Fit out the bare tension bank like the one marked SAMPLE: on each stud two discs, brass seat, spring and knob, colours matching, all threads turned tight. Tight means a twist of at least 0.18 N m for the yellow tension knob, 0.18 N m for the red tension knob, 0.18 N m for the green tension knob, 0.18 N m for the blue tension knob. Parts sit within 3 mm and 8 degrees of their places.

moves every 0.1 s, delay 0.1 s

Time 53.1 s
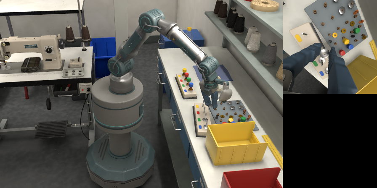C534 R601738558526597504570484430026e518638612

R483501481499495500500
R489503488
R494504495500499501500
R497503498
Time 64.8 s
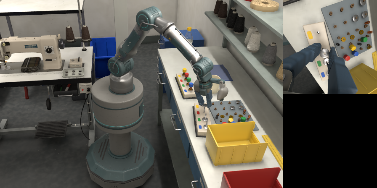C534 R597740567524597508582484445027e516635615

R499504503
R499505502
R499504502
R499503501
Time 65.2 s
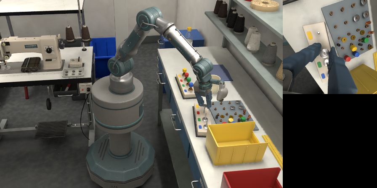C534 R597742567524597508582484445027e516636615

R499503501
hold
R500500501
hold
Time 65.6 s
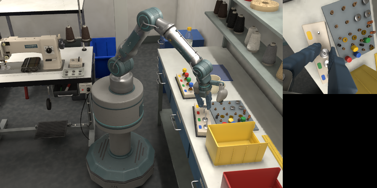C534 R597744567524597508582484445027e516636615

hold
hold
R499502501
R499507501
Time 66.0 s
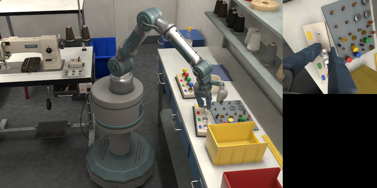C534 R597744567524597508582484445026e517636615

R499513501
R500516501
R500514501
R499510501500500500510
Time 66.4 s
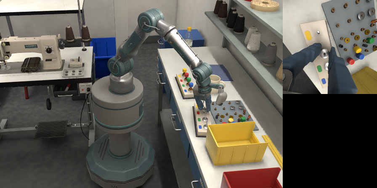C534 R597750567524597509582484444026e519638613

R499504501500500500508
hold
hold
hold
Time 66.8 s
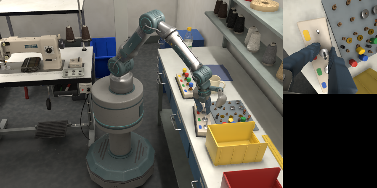C534 R597752567524597509582485444034e519638613

R499500501
hold
R500499500
R501499500
hold
R500499500
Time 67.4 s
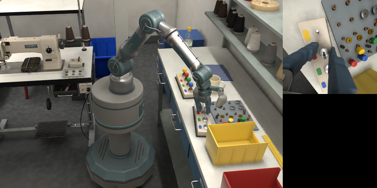C534 R598752567524597509582485444034e520639612

hold
hold
R499494501
R499488501
R499479501
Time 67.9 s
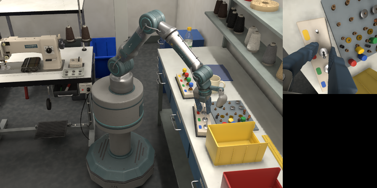C534 R598750567524597509582485444034e519638613

R500474501
R503475503500500499500
R507481505
R515488510502501499500
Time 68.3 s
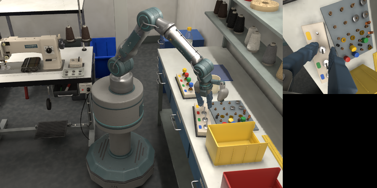C534 R599741568525596509582484444034e517636615

R525493515503501498500
R536499522504501497500
R545502527505501496500
R550505530506502495500
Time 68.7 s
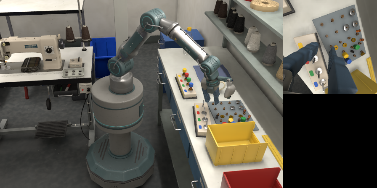C534 R614740576528595514580485442034e523640616

R552507531506502495500
R553509532506502494500
R553510532505501494500
R550510530505501494500
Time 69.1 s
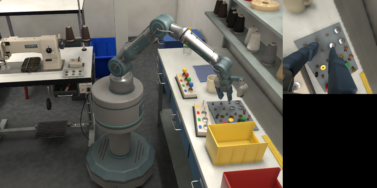C534 R636744589534592521578485439034e536648617

R545510528505502495500
R536510522504502495500
R528509517503501496500
R518507511502501497500
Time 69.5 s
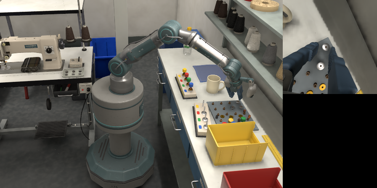C534 R652749599540588525576484437034e545656618

R510506507
R504504503501500498500
R501503502
hold
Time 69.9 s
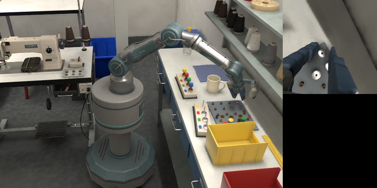C534 R655751600541587527575484436034e547659618

R499499501
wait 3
R500499501
hold
R499499501
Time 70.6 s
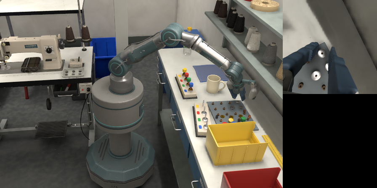C534 R655752600541587527575484436034e547659618

hold
hold
R499501501
R499503501
R499505501
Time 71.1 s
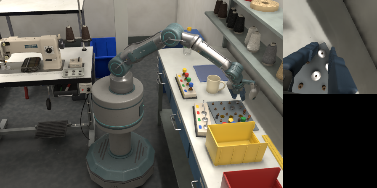C534 R655753600542587527575484436034e547659618

R499505501
R499506501
R499506501
R499506501
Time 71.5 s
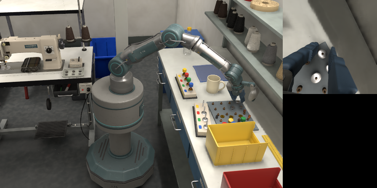C534 R655755600542587527575484436034e548660618

R499505501
R498503502
hold
R498499502
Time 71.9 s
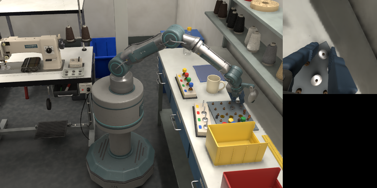C534 R654757601542587527575484436034e548660617

hold
R499499501500500500489
hold
R499499501
hold
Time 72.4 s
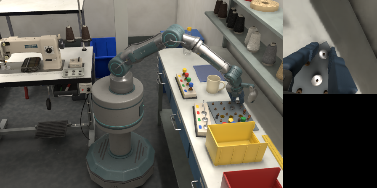C534 R654757601541587527575484436028e548660617

hold
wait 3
R499495501
R499491501
R498484500
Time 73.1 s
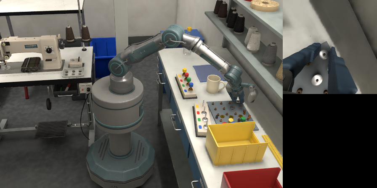C534 R654756601541587527575484436028e548660618

R495479499
R487477494
R478480489500499500500
R466482481500498500500
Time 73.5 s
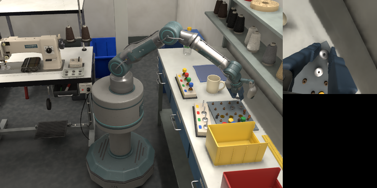C534 R649748598542587527575484436028e543654617

R457484477500497501500
R450485473500497501500
R447487471500497501500
R445488470500497501500
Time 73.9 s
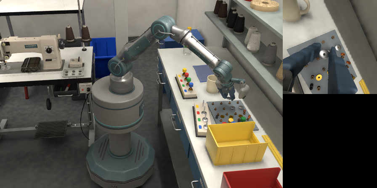C534 R630742587541587528578483439028e531645614

R445489471500497501500
R448491472500497501500
R451492474500497501500
R459494478500497501500
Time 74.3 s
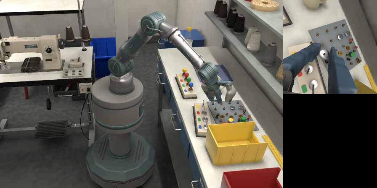C534 R609739574539587530580484442028e519639610

R468496483
R479499489
R486501493499499500500
R492502497
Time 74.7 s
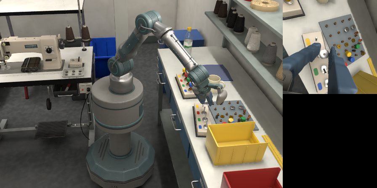C534 R599738568538587531581484444028e514638608

R496501499
R498501500
hold
hold
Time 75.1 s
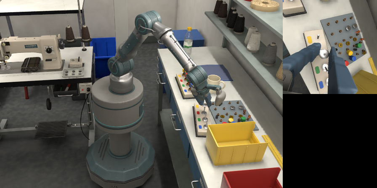C534 R598739568538587531581484444028e514638608

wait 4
R500501502
R500504503
R499504503
R499503501
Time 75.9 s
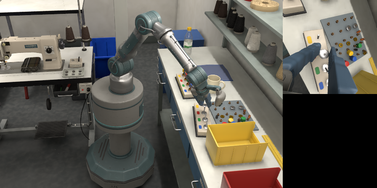C534 R598741568538587531581484444028e515638608

R499503501
R499503501
R499501501
hold
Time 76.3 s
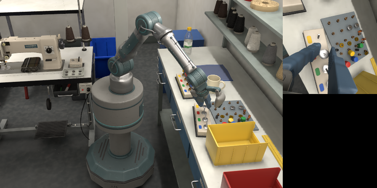C534 R598742568538587530581484444028e515639607

hold
hold
hold
R500502501
R500506501
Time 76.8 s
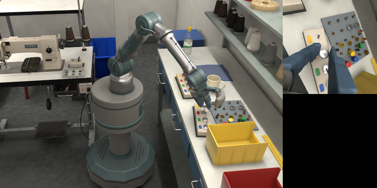C534 R598743568538587530581484444028e515639607

R500512501
R499515502
R499513502
R499509501500500500510
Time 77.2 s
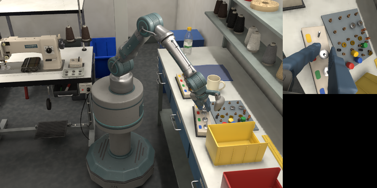C534 R598749568538587531581484444028e517641606

R499503501500500500506
hold
R499498501
hold
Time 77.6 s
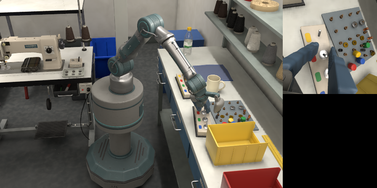C534 R598750568538587531581484444034e517641605

R501498500
R501498499
hold
hold
hold
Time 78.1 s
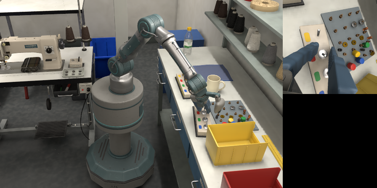C534 R598750568538587531582484444034e518642605

R500493501
R500487501
R499479501
R499475502
R503477503499502501500
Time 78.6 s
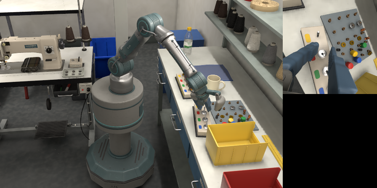C534 R598744568538587531581484444034e515639607

R509484504499506501500
R517491507498511502500
R524497510497515503500
R531502512495518504500
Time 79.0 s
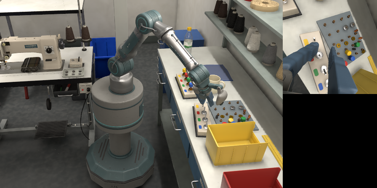C534 R604739570539589525575485436034e516637612

R535506513495521504500
R536507513495522505500
R535508512496521505500
R534508512496520505500
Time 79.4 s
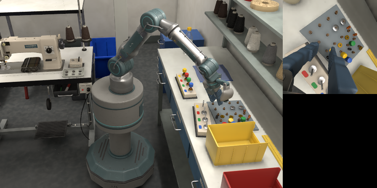C534 R618742575537593507554485418034e524640618

R532509511497520505500
R531509511497520505500
R529510511498519505500
R525509510498516504500
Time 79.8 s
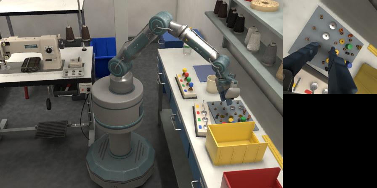C534 R632746580530595494530484406034e536646621

R520509508499513503500
R513508506499510502500
R508507504499506501500
R503505502500503501500
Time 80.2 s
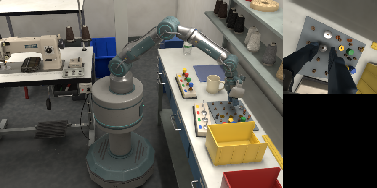C534 R640751583523596488514484402034e543652623

R501503501
hold
R500500502
hold
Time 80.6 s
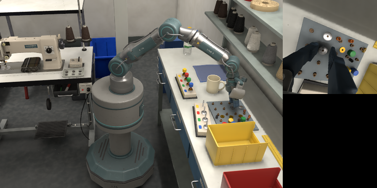C534 R641752583522597488513484402034e544653623

R499499501
hold
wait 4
R500501501
R500503501
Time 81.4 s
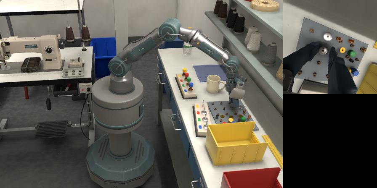C534 R641752583522597488513484402034e544653623

R500505501
R499506500
R499507500
R499507501
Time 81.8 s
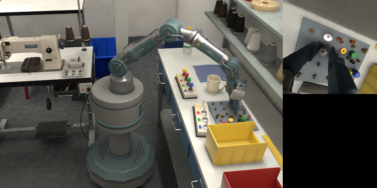C534 R641755583522597488513484402034e545655622

R499506501
R499505501
R499503502
R499501503
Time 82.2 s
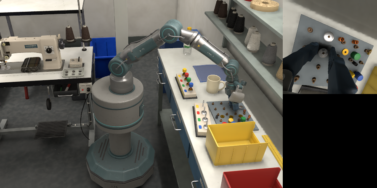C534 R641758583522597488513484402034e546655622

R499499503
hold
R499499501500500500490
R499499501
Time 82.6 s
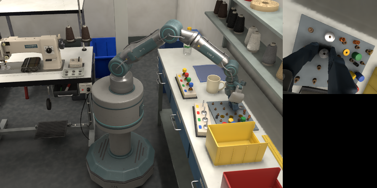C534 R641759583522597488513484402034e546655622

hold
hold
hold
R499498501499500499495
hold
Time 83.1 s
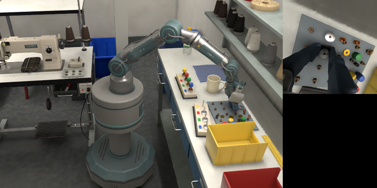C534 R641759583522597488513484402028e546655622

R499498501500500500500
hold
hold
R499495501
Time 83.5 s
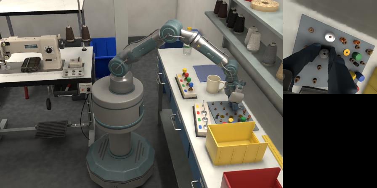C534 R641759583523597487513484402028e546655622

R499490501
R498483501
R495477501500498500500
R487475500500493500500
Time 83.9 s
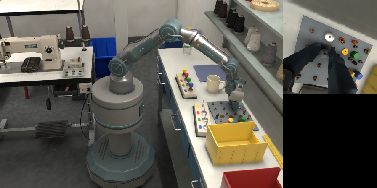C534 R640754584523597487513484402028e543653623

R478477500500487500500
R467478501500482500500
R459480501501477501500
R453481501501474501500
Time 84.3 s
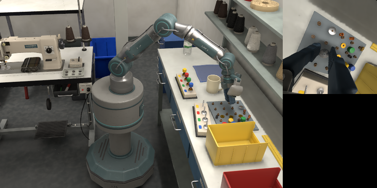C534 R630745583525596492533484407028e532643623

R451484500501473501500
R452486500500474500500
R456489500500475500500
R463493500500479501500
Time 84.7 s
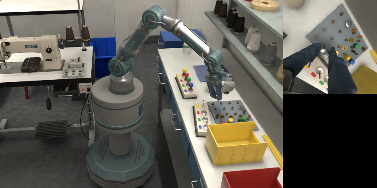C534 R610739583526596502566484426028e518634624

R471497500500483501500
R480501500500488501500
R487502500500493500500
R493503500500497500500
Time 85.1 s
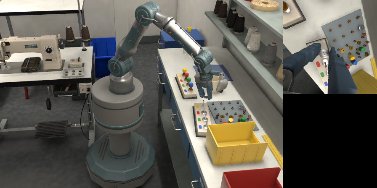C534 R600738582525597508580484443028e513632623

R497503501
R499502501500499500500
hold
R499499501
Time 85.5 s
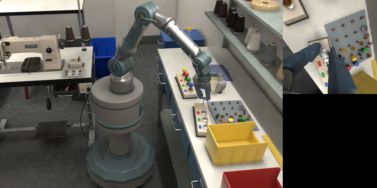C534 R599740582525597509582484445028e513632623

hold
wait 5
R499501502
R500503502
R500504502
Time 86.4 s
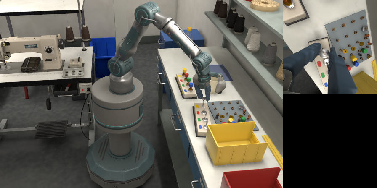C534 R598741582525597509582484444028e514632623

R499504502
R499504502
R499503501
hold
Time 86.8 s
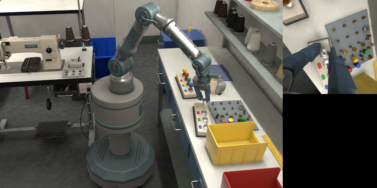C534 R599743583525597509582484444028e514632622

hold
R499498501
R499496501
R499495501
R499495501
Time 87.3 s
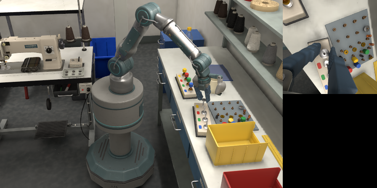C534 R599742583525597509582484444028e514632623

hold
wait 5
R499500501
R499501501
R499503500
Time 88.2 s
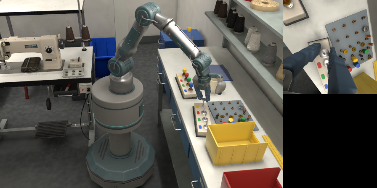C534 R599742583525597509582484444028e514632623

R499503500
hold
hold
hold
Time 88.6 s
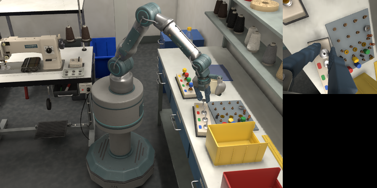C534 R598743582525597509582484444028e514632622

R500503501
R500507501
R500513502
R499517501
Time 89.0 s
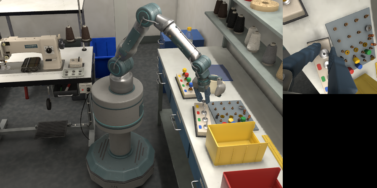C534 R599746582525597509582484444028e516633621

R499515501
R499509501500500500510
R499503501499500500507
hold
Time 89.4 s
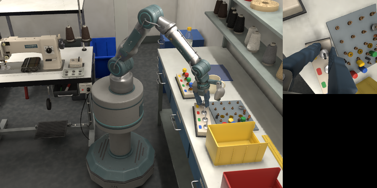C534 R599751582525597508582484445037e518635620

hold
hold
R500499501
R501498500
